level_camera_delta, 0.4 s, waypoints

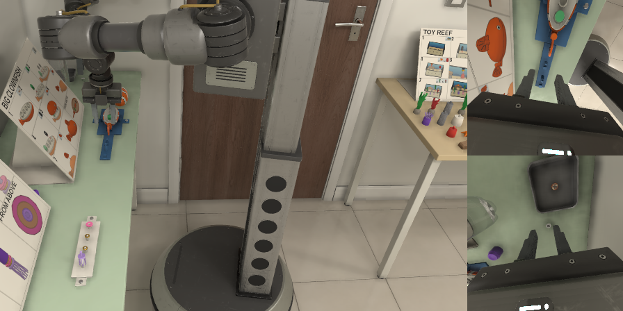R -515 837 1599, -2 100 -1, -17 0 98, 32. L -330 796 1197, 0 100 0, 99 0 12, 40. Base. Camera 892, 6 60 80, 100 -9 0

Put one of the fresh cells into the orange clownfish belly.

R501499507501503497500 L501500500 B500500500
